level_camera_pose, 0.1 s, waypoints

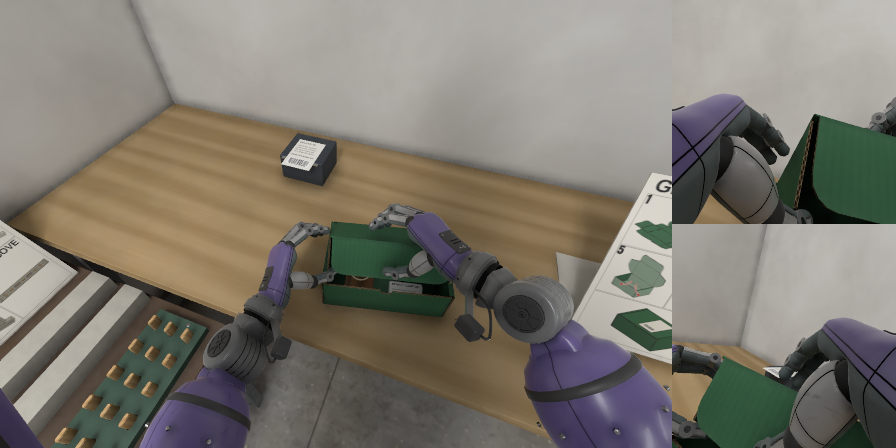R 80 415 305, -59 73 36, -25 -58 78, 62, tips 16 7 124, 21 84 126, 4 84 125, -12 85 122. L -16 462 330, 77 33 54, 28 59 -76, 56, tips 16 -13 124, 21 -84 125, 4 -84 125, -13 -85 122. Base. Camera 570, 0 76 65, 100 0 0
R520604326441573536475442578062t500500500i500500500m500500500r500500500 L496615332577533554528559424056t500500500i500500500m500500500r500500500 B500500500

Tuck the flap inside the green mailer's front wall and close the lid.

R519606331442573536475442577060t498502500 L496617332578533553527560424070t489513498
